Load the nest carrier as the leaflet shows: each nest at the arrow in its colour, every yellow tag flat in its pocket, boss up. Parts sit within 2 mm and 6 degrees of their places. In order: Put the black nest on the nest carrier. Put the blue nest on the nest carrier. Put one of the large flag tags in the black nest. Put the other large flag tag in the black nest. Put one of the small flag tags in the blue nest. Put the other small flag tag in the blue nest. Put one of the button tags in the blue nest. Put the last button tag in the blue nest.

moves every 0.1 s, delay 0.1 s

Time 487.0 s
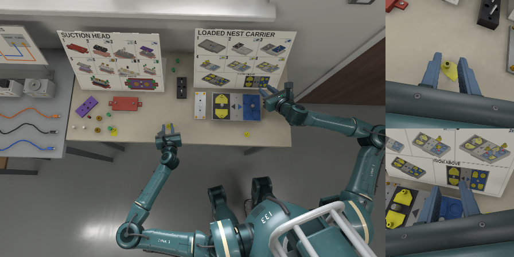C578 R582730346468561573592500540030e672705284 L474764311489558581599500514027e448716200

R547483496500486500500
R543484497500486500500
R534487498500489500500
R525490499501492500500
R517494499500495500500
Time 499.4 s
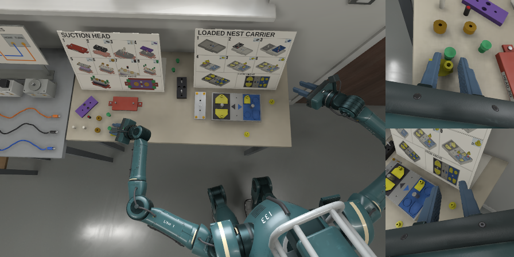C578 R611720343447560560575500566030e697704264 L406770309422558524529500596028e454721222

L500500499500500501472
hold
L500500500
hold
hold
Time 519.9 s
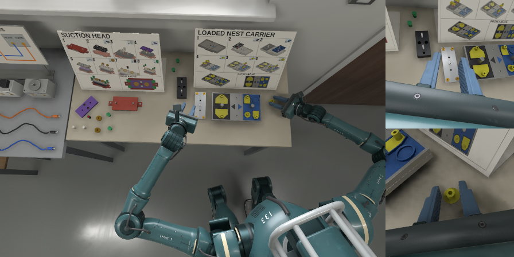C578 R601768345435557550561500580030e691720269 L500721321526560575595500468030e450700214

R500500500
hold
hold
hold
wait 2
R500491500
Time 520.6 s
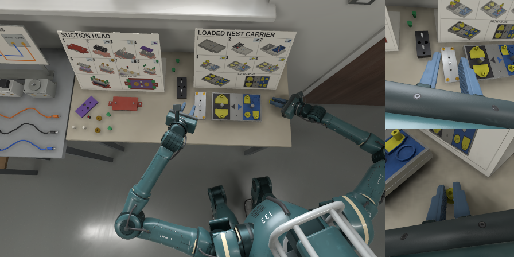C578 R601768345435557550561500580012e691720269 L500721321526560575595500467030e450700214

R499479500500499500500
R492467500500495500500
R483463500500491500500
R473470499500486500500
R467481498500483500500
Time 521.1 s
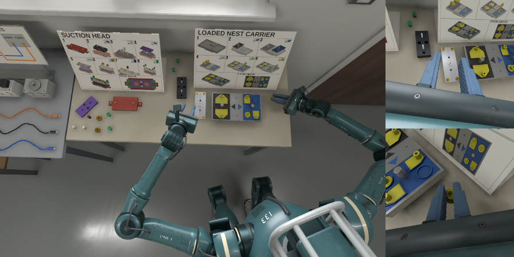C578 R596754345431557544553499585012e691717270 L500721321526560575595500468030e450700214

R464491498500481500500
R466498498500482500500
R473503498500486500500
R482506499500490500500
R489508499500494500500
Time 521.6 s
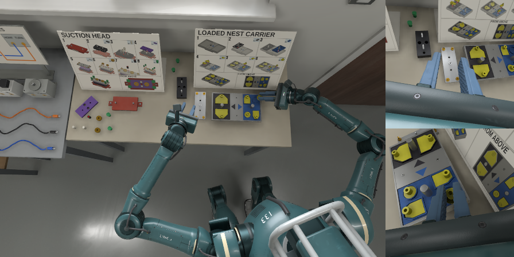C578 R580752344421557521526500597012e678720279 L500721321526560575595500468030e450700214

R494509499500497500500
R498506500
R500503500
hold
hold
R499502499
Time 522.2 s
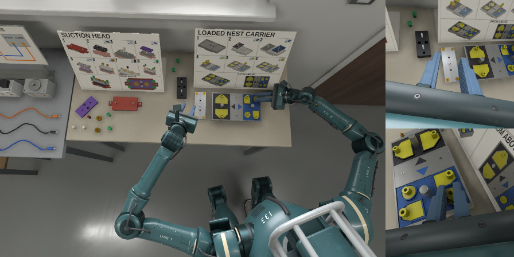C578 R577755344420558518521500598012e675722281 L500721321526560575595500467030e450700214

R498503499
R499505499
R500505499
R500504500
R500503500
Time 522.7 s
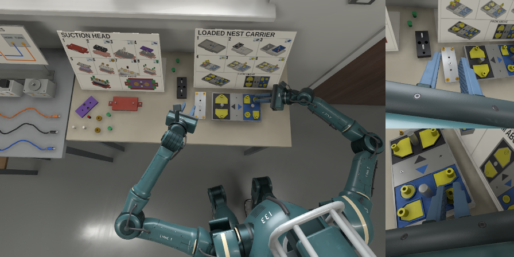C578 R577757343420558518522500598012e675723281 L500721321526560575595500468030e450700214

hold
R500501500
hold
hold
R500501500500499500513
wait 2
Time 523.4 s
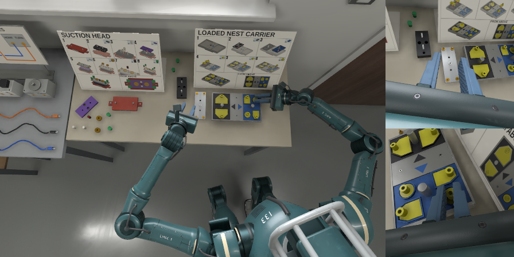C578 R577757343420557517521499598016e674724281 L500721321526560575595500468030e450700214

hold
hold
hold
R500491500
R500481499500501500500
R503472492500503499500
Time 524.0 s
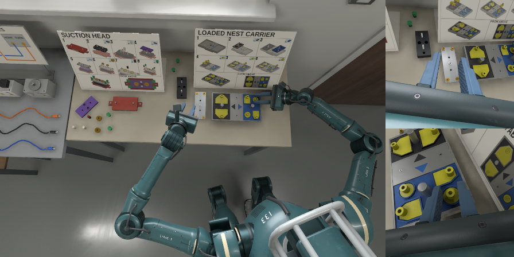C578 R577756343420557517521500598025e674723281 L500721321526560575595500468030e450700214

R507468483500504499505
R511466473500507500500e525474487
R514468466499509500500
R515469461499509499500
R515471460499510499500
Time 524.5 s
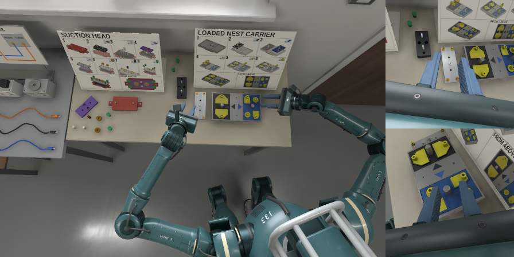C578 R581740333423558525531499595030e685712275 L500721321526560575595500467030e450700214

R515472459499510499500
R516474459499510499500
R515475461499510499500
R514477464499509500500
R511482472500507500500
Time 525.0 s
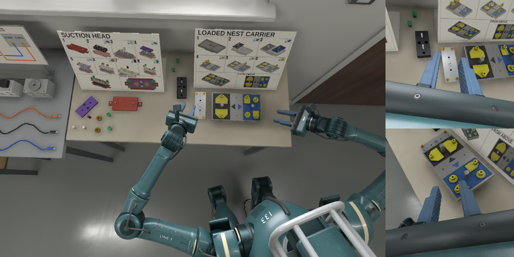C578 R590726311430560539548500588030e698704263 L500721321526560575595500467030e450700214

R508488481499505499500
R505492488499503499500
R503494491500502500500
R502497494500501500500
R501499498
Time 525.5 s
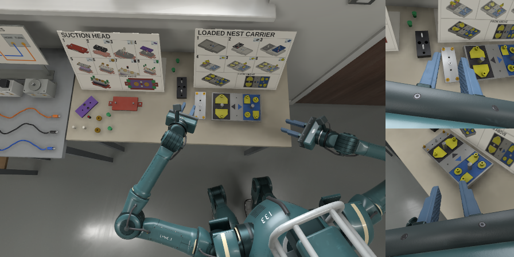C578 R594720301434560545556500583030e701702257 L500721321526560575595500468030e450700214

hold
hold
hold
hold
hold
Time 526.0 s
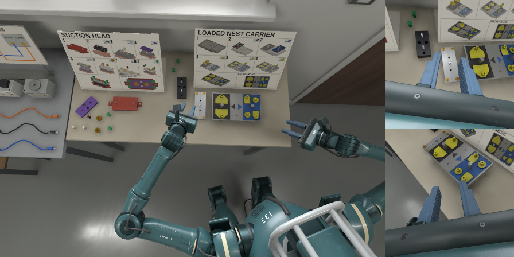C578 R594720300434560545556500583030e701702257 L500721321526560575595500468030e450700214

hold
hold
hold
hold
hold
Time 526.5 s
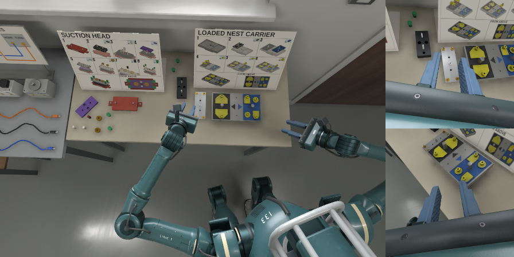C578 R594720300434560545556500583030e701702257 L500721321526560575595500468030e450700214

done
